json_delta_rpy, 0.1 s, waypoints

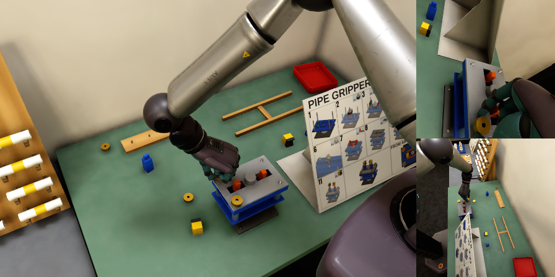R 448 86 128, 0 1 -100, -65 -76 0, 12, tips 13 27 124, 22 64 125, 6 43 66, -9 39 59, -22 39 53. Camera 64 433 807, 53 -43 -73, -63 -78 0

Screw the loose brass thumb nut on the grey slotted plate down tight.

{"arm": {"position": {"x": 0.8, "y": 1.0, "z": 0.5}, "rotation": {"roll": -0.4, "pitch": -0.3, "yaw": 48.0}, "grip": 0.11, "thumb": {"thumb_x": -0.1, "thumb_y": 0.8, "thumb_z": -0.9}, "index": {"index_x": -0.1, "index_y": -1.6, "index_z": -0.4}, "middle": {"middle_x": 0.0, "middle_y": 0.0, "middle_z": -0.2}, "ring": {"ring_x": -0.1, "ring_y": 0.0, "ring_z": 0.0}, "little": {"little_x": 0.6, "little_y": 1.0, "little_z": -0.8}}}
